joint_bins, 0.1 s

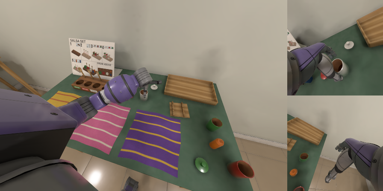R joints 84 75 -42 116 -109 83 -144, 477 -329 313, 0 0 -100, 100 0 0, 96, tips 15 -12 123, 21 106 124, 4 106 125, -13 107 122. L joints 52 36 -36 103 13 -92 65, 540 249 76, 0 0 -100, -84 -54 0, 71, tips 15 -4 125, 24 -90 126, 6 -90 125, -10 -41 66. Torso joints 472. Base. Head 28 48. Camera 136 37 539, 59 31 -74, 47 -88 0

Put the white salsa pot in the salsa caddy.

128 128 128 128 128 128 128 255 128 128 128 128 128 128 128 128 128 128 128 128 127 128 128 127 127 130 128 189 128 128 128 128 128 128 128 128 128 128 128 128 128 128 128 128 128 128
